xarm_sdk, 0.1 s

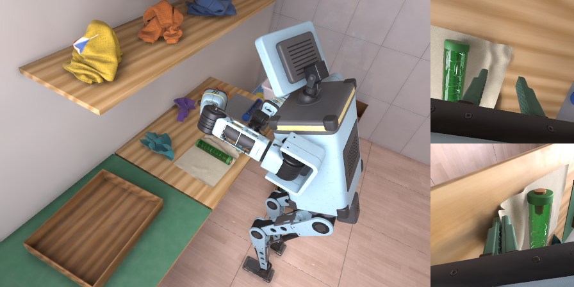R 367 -50 24, 17 63 -75, -1 77 64, 2. L 539 -47 111, 8 -13 -99, -5 -99 13, 47. Base. Camera -8 1037 1149, 31 -65 -69, -85 -52 10
right.set_servo_cartesian([367.3, -49.7, 24.4, 139.5, 7.8, 174.0])
right.set_gripper_position(14)
left.set_servo_cartesian([538.8, -47.1, 110.9, 172.7, -5.1, -2.1])
left.set_gripper_position(360)
base.move(0.0, 0.0, 0.0)

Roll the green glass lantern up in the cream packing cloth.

right.set_servo_cartesian([367.5, -49.7, 24.6, 139.6, 7.8, 174.0])
right.set_gripper_position(0)
left.set_servo_cartesian([538.9, -47.7, 109.0, 172.8, -5.0, -2.2])
base.move(-0.2, -0.2, 0.0)
